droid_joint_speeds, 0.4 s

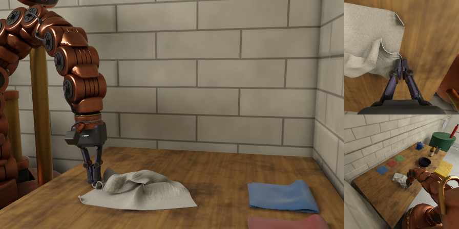R joints -26 0 -15 29 36 22 50, 357 225 25, 4 5 -100, -63 -78 -6, 2. Torso joints 445. Camera 1121 -24 297, -84 52 -15, 53 85 0

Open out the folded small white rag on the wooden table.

[0.01, 0.00, 0.00, -0.01, 0.00, 0.01, 0.00, 1.00, 0.000]
